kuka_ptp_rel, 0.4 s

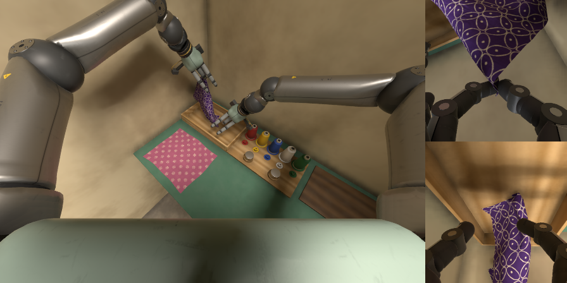R joints 95 35 -113 100 -40 -16 15, 640 -84 909, 45 31 -84, -68 72 -11, 46, tips 0 -33 145, 23 102 129, 0 30 147, -23 103 129. L joints 97 20 -84 64 -67 3 -24, 746 41 1086, 37 -39 -84, 89 40 21, 0, tips 0 10 143, 23 -78 145, 0 -4 144, -23 -78 145. Torso joints 739. Base. Head 0 56. Camera 125 0 1456, 56 0 -83, 0 -100 0

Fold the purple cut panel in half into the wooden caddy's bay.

R: PTP_REL {A1 0.52, A2 0.86, A3 -1.51, A4 1.31, A5 3.70, A6 -1.04, A7 -1.09}
R: GRIP(46.4)
L: PTP_REL {A1 1.27, A2 0.85, A3 0.82, A4 1.30, A5 -0.53, A6 0.36, A7 -0.43}
SET_torso({t1 -2.0})
